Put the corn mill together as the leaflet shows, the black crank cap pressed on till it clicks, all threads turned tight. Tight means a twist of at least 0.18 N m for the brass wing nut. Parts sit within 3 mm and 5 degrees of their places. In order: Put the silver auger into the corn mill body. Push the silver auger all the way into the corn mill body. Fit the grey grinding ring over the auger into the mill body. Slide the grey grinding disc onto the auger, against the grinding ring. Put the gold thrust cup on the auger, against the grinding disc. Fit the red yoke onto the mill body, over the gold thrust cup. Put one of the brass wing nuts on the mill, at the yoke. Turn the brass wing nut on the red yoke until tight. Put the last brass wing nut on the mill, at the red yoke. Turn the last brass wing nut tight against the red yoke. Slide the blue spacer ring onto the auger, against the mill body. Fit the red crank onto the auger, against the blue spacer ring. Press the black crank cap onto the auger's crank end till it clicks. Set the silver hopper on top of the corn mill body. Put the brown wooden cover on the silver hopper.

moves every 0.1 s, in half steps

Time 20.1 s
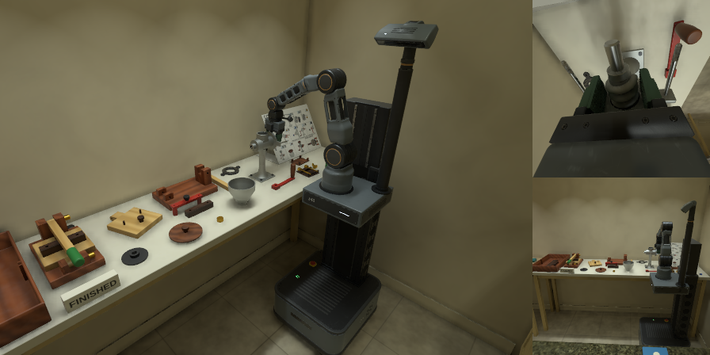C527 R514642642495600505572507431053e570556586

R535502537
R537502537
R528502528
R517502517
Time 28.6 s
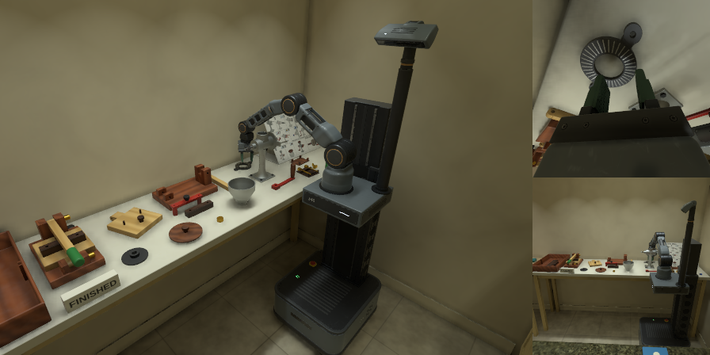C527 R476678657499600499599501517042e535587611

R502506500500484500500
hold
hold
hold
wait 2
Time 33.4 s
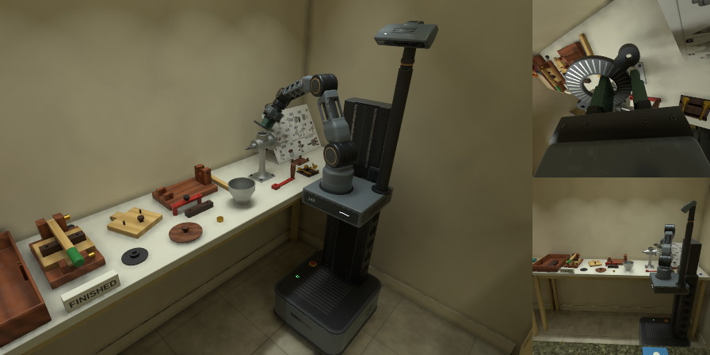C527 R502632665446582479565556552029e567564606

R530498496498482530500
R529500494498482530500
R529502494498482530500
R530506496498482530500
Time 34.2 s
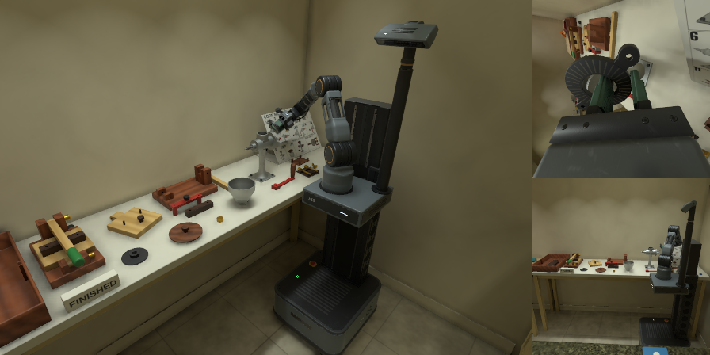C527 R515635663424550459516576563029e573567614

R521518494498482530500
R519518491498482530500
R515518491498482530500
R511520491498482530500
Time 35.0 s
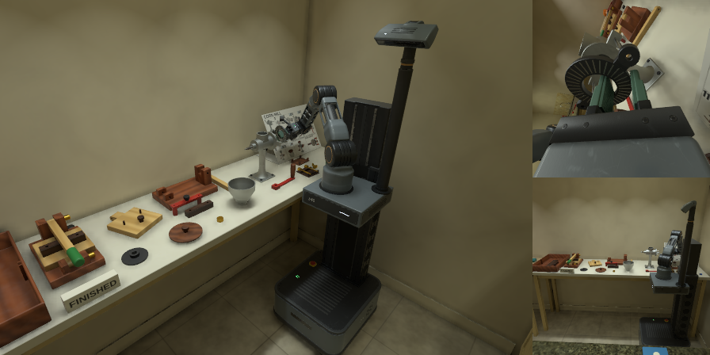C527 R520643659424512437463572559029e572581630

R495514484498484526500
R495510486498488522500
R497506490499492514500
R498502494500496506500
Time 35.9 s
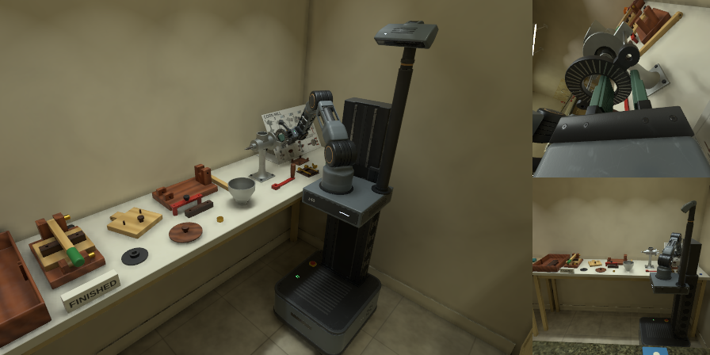C527 R519646656430499429445564554029e569587634

R489494487
R487496487
R489498489
R487498485
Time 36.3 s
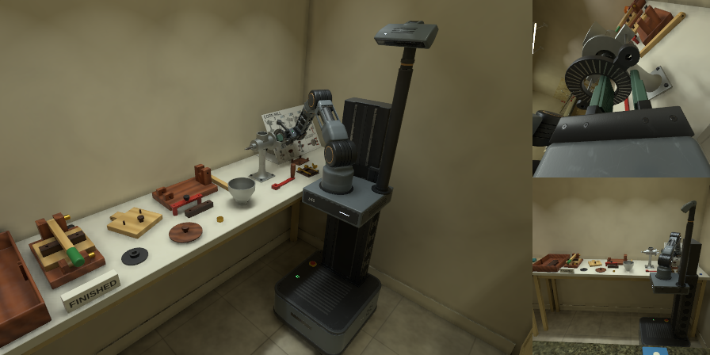C527 R516645653430499428445564553029e568586632

R483498481
R481498481
R481500481
R485500485
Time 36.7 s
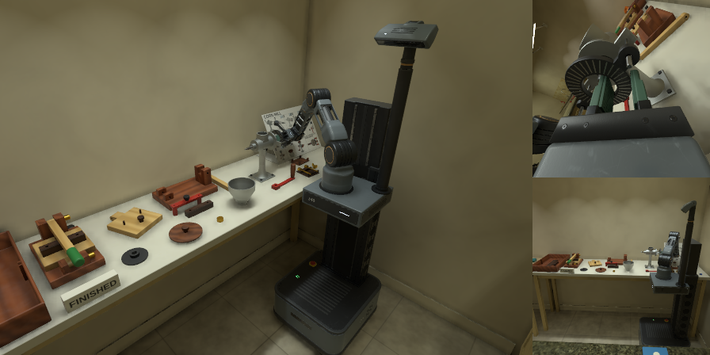C527 R512645649430499428445564553029e566584630

R491498489
hold
R498500498
hold
hold
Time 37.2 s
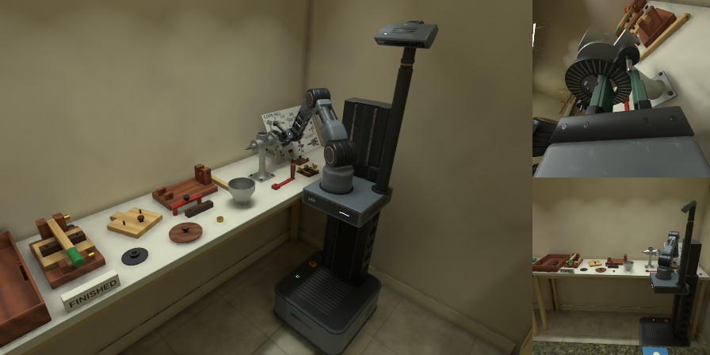C527 R511645648430499428445564553029e565584630

R500498500502500500510
R500498500502500500505
hold
R500500500
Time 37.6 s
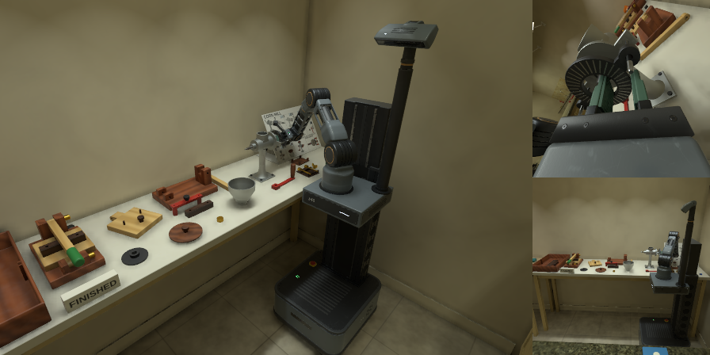C527 R511645648430500428444563554034e565583630

R502500500
R506500504
R509500511
R509500511
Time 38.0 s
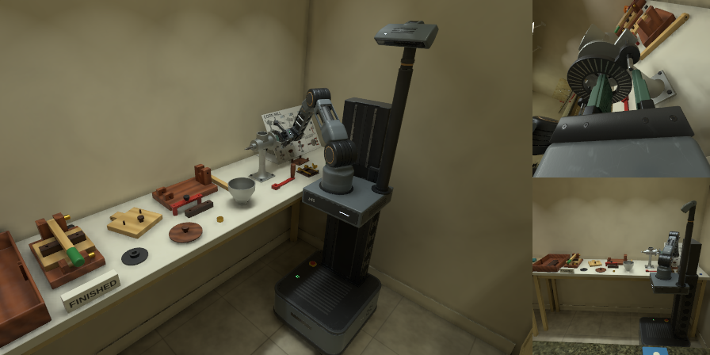C527 R512645649430500428445563554034e566584630

R508500507
hold
R502500502
hold
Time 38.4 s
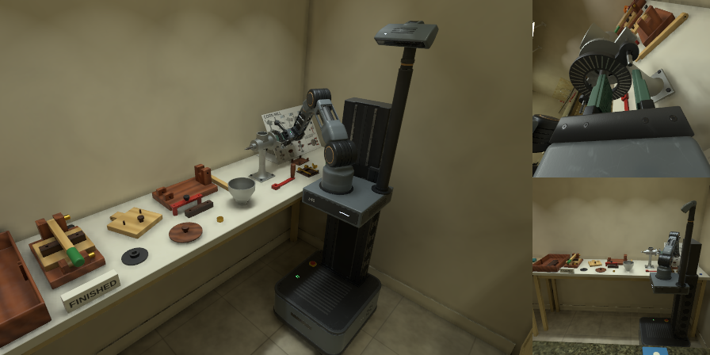C527 R513645650430500428445563554034e566584631

R500500500
R500498498500500500520
R509490491
R517480481
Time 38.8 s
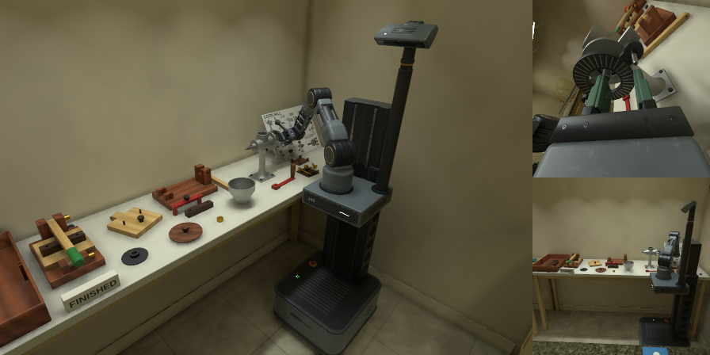C527 R515644649430500428445564554041e567583630

R516478475
R506480472
R490488471
R476496468
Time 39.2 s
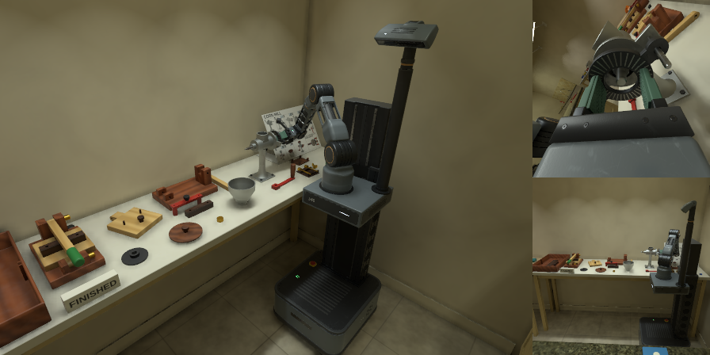C527 R515640642430500428445563554054e568578625

R472500470
R478500476
R485500485
R489500489
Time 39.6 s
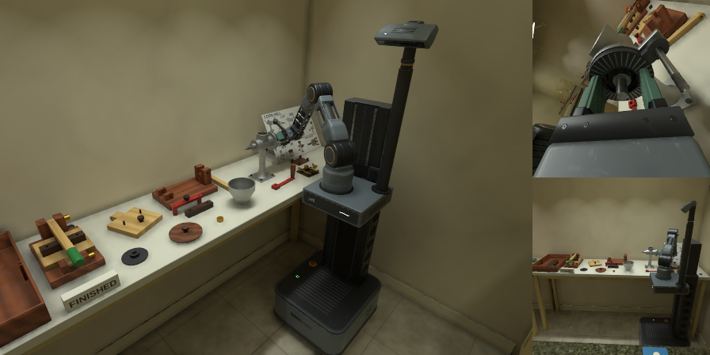C527 R510640638430500428444563554054e565576623

hold
R496500496
hold
hold
R511500511500500500496
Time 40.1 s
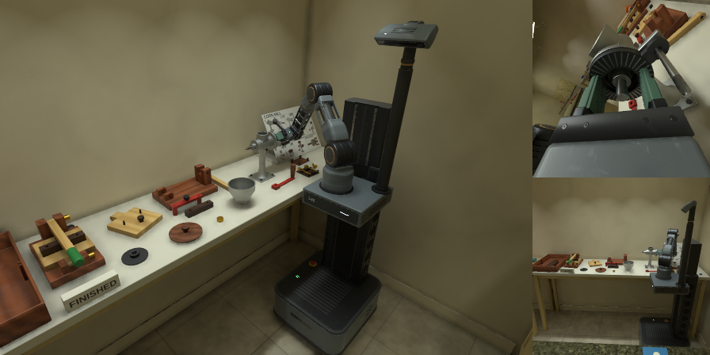C527 R510640638430500428444563554054e565576623

R526500526
R537490537504502498500
R537474537511504493500
R519448519517506487500
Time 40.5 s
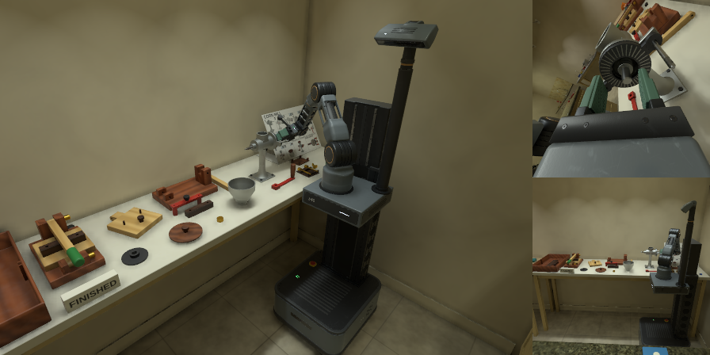C527 R518636645429506430448563558050e570575623

R494424502523506484500
R471418482525508482500
R456426467525508482500
R445438454523508482500
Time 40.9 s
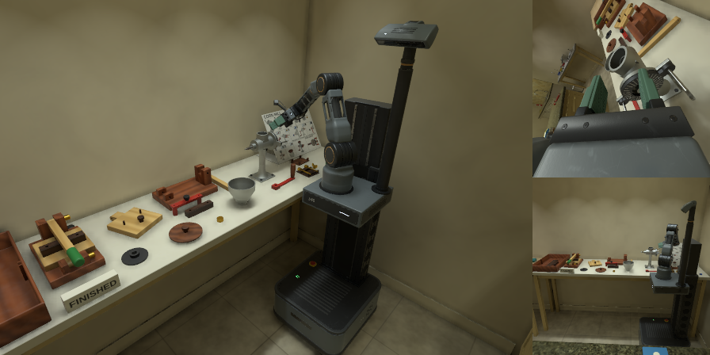C527 R510619640428529437460556572050e573563606

R440452445523508482500
R437468437523508484500
R435482433523506484500
R435496429521506484500
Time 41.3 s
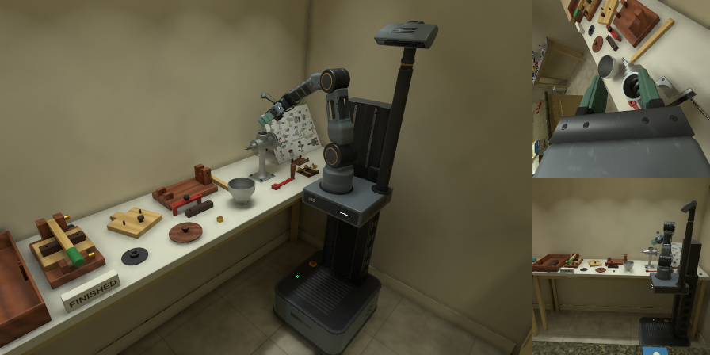C527 R496613626430549448472547584050e574556589

R435508427521508484500
R437522427521508484500
R439530427519506483500
R443540430517506483500
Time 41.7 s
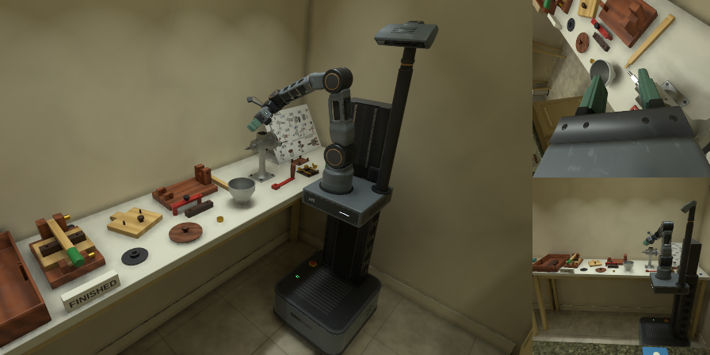C527 R482618610435565461482537591050e575554580

R445546432517506485500
R447554432517504485500
R449558434517504485500
R451562436515504485500
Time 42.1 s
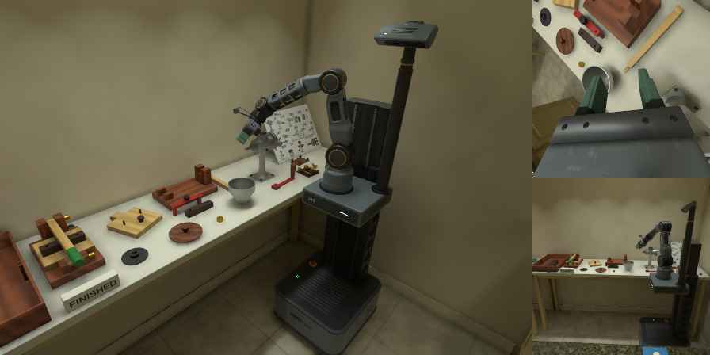C527 R470630595441576473489526596050e570555578

R453564436515504487500
R453566438515504487500
R453568438513506485500
R454570440513506485500
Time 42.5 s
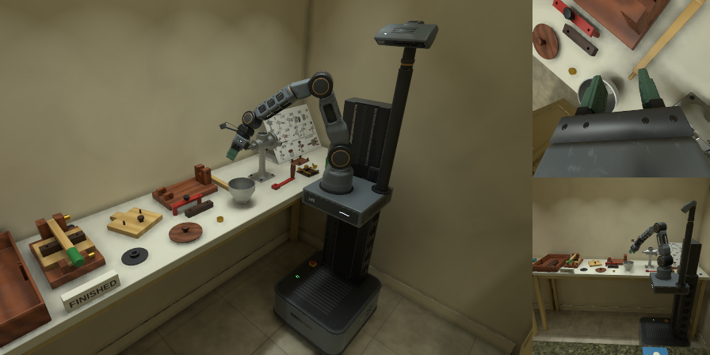C527 R460644581449585484496516599050e558558577

R456570443513504487500
R458570443513502487500
R462570445515502487500
R470558452513504487500
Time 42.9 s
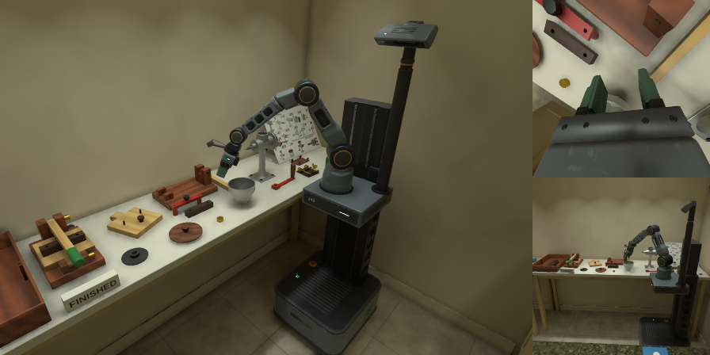C527 R451659569458591494499506600050e543565572

R481544462511502491500
R490528475508500495500
R495516486506500496500
R498506494
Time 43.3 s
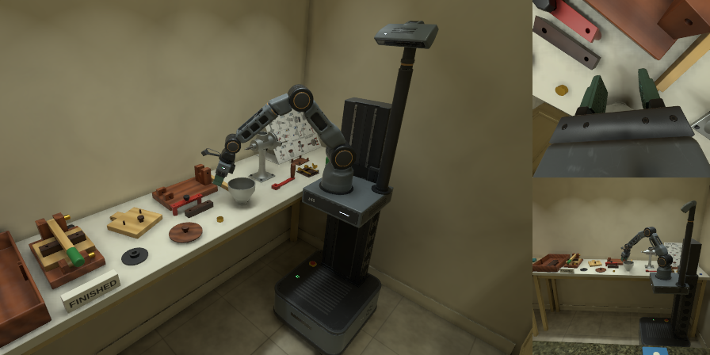C527 R448665564462593500500500600050e536570568

hold
hold
hold
B505500501
B514500504
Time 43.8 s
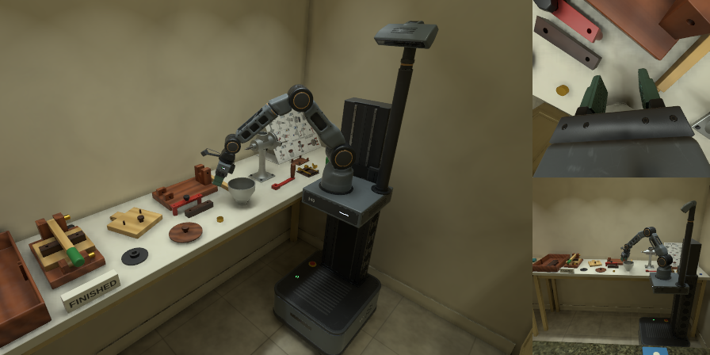C527 R448665563462593500499500600050e536570568

B525500507
B534500510
B543501512
B550501515
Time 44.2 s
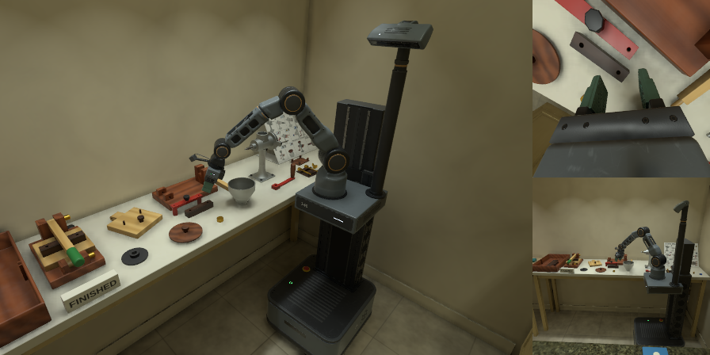C527 R437665546462593498496500600050e526570555

B556501515
B560501515
B564501516
B566501517
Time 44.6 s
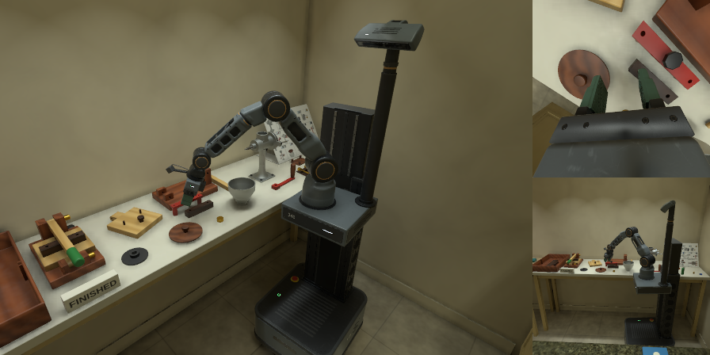C527 R420665517462593497491500600050e510570532

B566501517
B564501517
B561501516
B556501515
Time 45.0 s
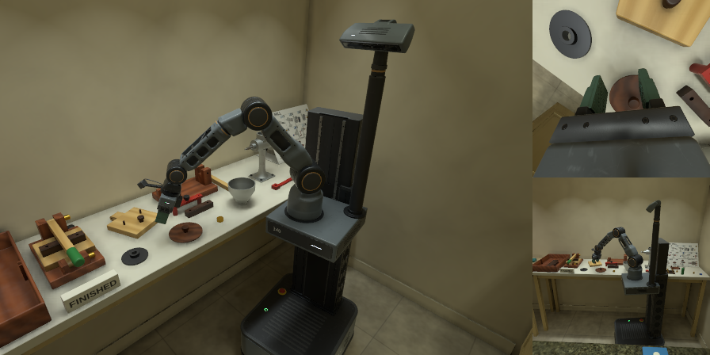C527 R405665487463593495486500599050e493570506

B551501513
B544501511
B535500508
B526500506
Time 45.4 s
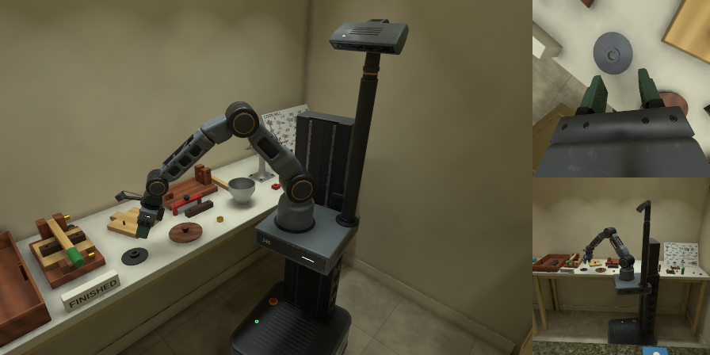C527 R396665468463593494483500599050e483570488

B516500504
hold
hold
hold
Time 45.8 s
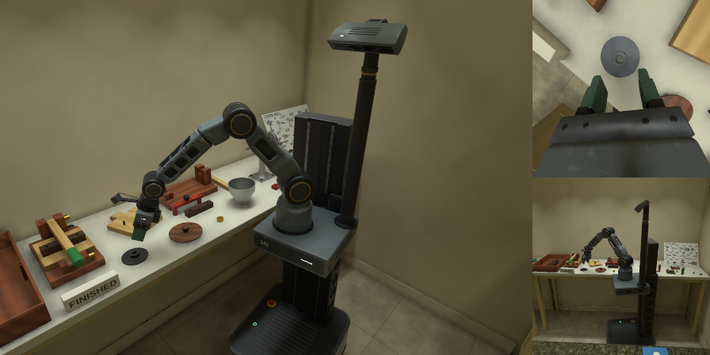C527 R395665465463593493482500598050e481570484

hold
hold
hold
R490508497
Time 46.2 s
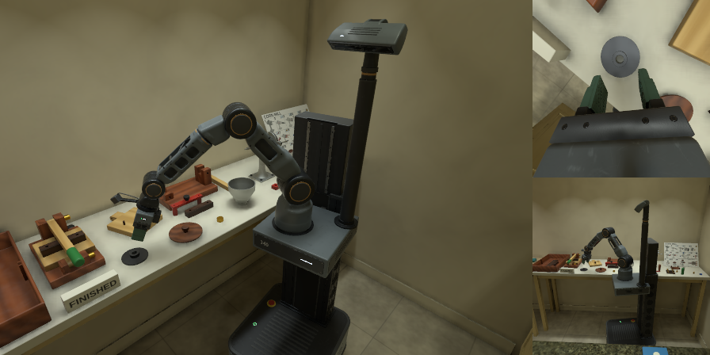C527 R395665465463593493482500598050e481570484

R477518492
R463526489
R459528489
R469528492
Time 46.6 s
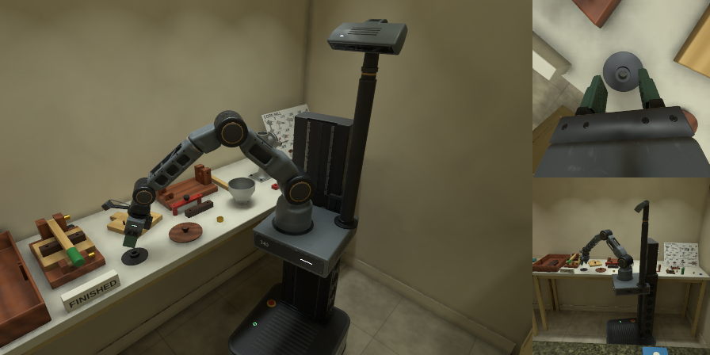C527 R387671463463593493482500598050e474576483

R484528495
R494522498
R498514500
hold
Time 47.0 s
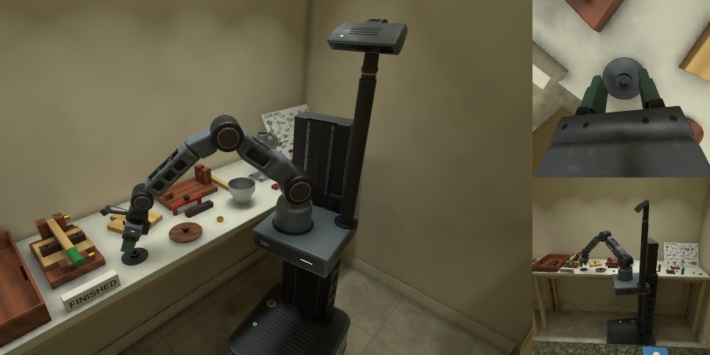C527 R386675462463593493482500598050e471580482

hold
hold
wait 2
R500516500500502502500
R500530498
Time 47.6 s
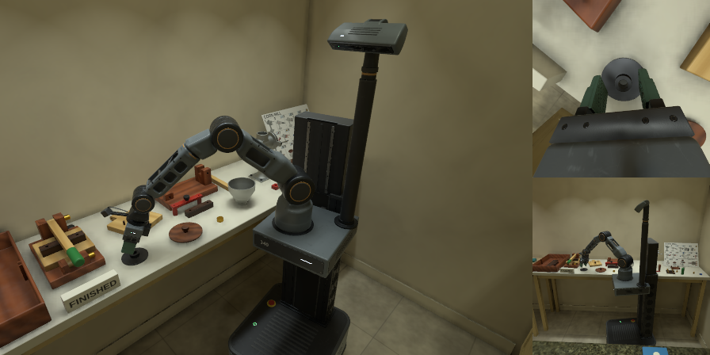C527 R386677462462592494483500599050e471580482

R500534498
R498530500
R500526502
R500518500
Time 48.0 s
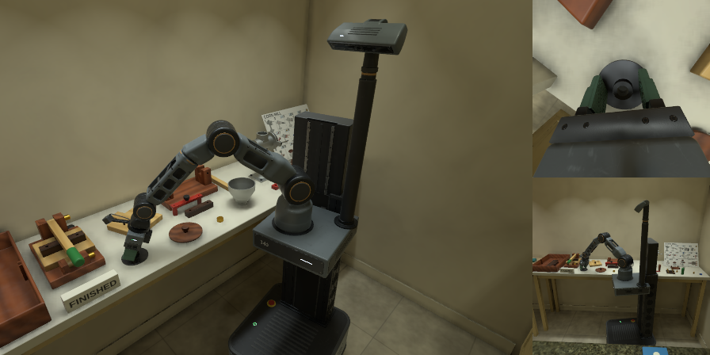C527 R385684462462592494483500599050e468584481

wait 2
R500502500
hold
R500502500500500500460
R500502500502500500460
R500502500502500500460
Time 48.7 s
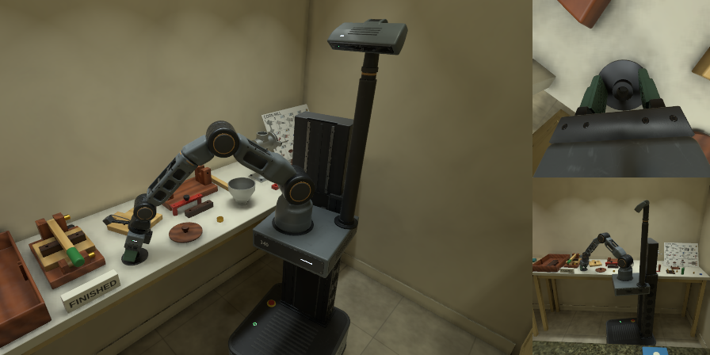C527 R385684462462592494483500599050e468584481

R500502500500500500500
R500502502500500500460
R500502502500500500466
hold
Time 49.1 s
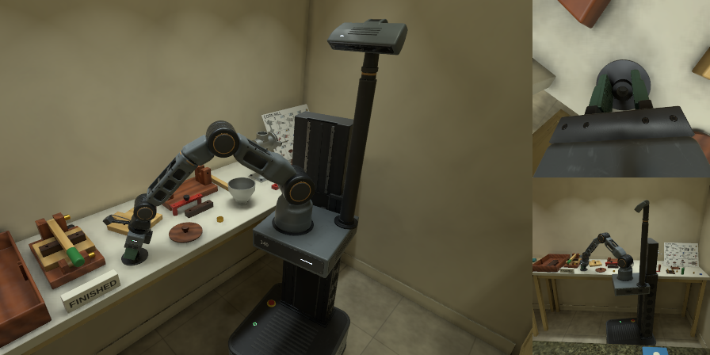C527 R386684462462592493483500599030e468584481

hold
R500498500
R500484500500502500500
R500464500496504498500
R506440498486508495500
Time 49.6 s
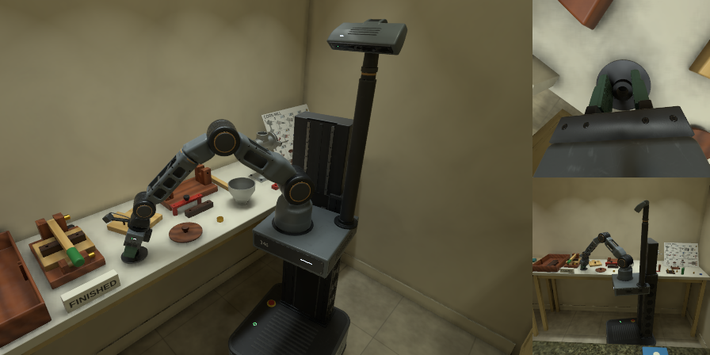C527 R386681462463592493485501599030e469583481

R512426499477512492500
R520416502473510492500
R526412502470508494500
R528408502472506496500
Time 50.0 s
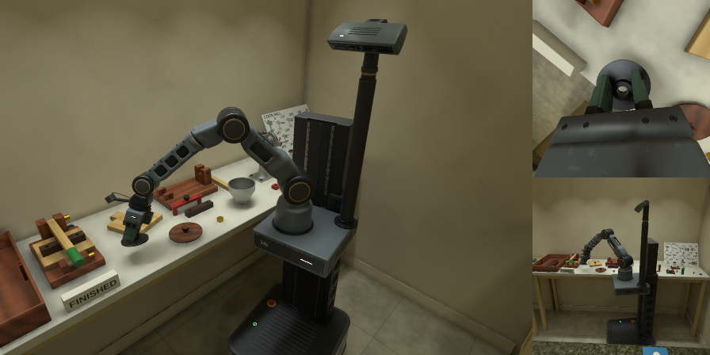C527 R390663462466591477493522597030e477573486

R526410502474502498500
R522422502480500498500
R516438503486500499500
R510460501492500501500
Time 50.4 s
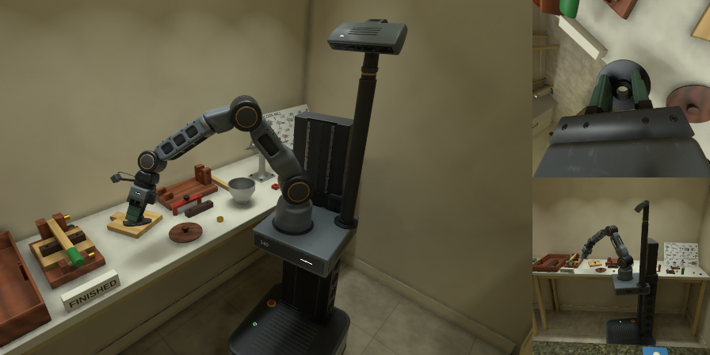C527 R395646463467587464494536593030e486566490

R506476500496500502500
hold
hold
R500498500
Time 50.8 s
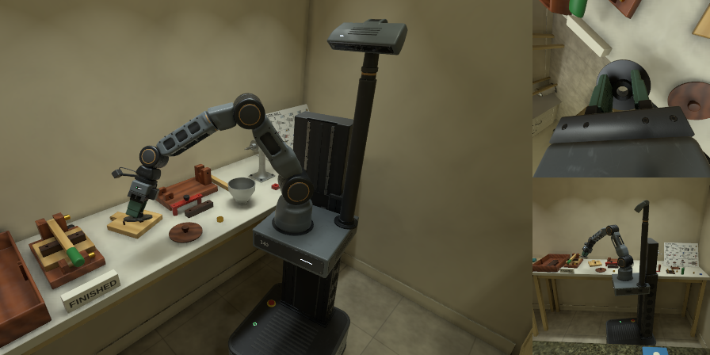C527 R395643463466586462494538592030e488564491

hold
B500500499
B496500494
B489500483
B480501469
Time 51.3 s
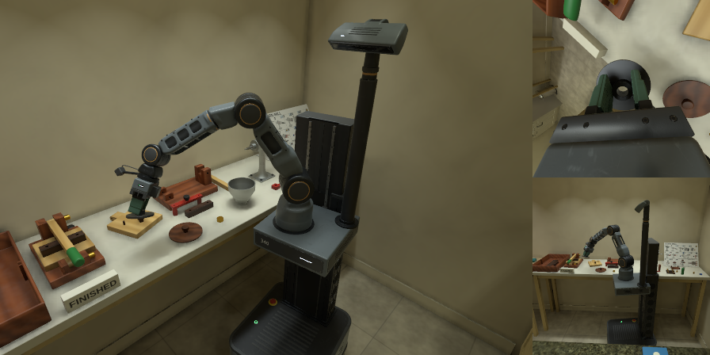C527 R396644470465586464497538593030e489564493

R502496506 B473501457
B466502449
B461502441
R502498502498502500500 B456503434
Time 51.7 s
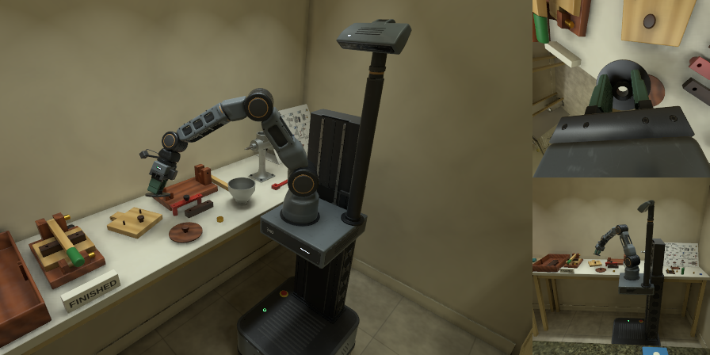C527 R401643507459586470513538592030e496564513

B453503430
R502498502500500500500 B451503427
B451503426
B451504426
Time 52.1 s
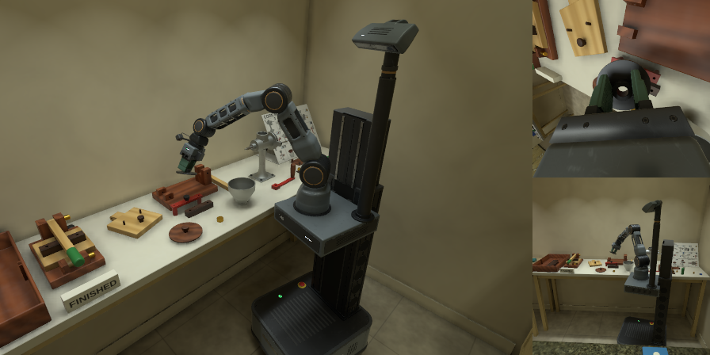C527 R419643556453586480534538586030e512564539

B453503430
B456503436
B461503443
B467502450
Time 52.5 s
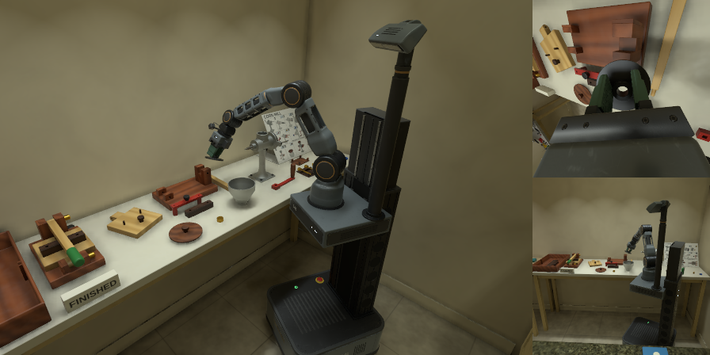C527 R443643593450586490550538578030e531564558

B473502462
R498498496 B480501472
B488501483
R496500496
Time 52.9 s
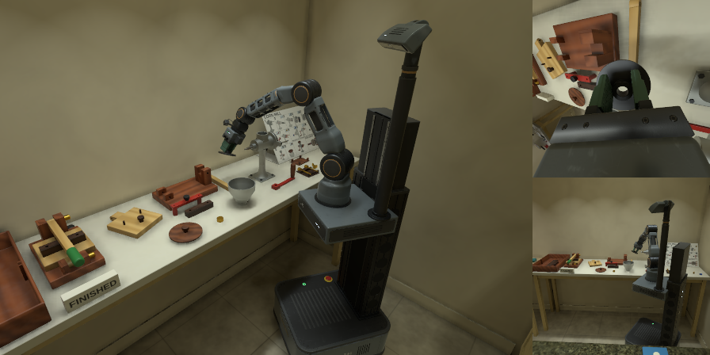C527 R454643605450586493556538574030e542564566

hold
hold
hold
hold
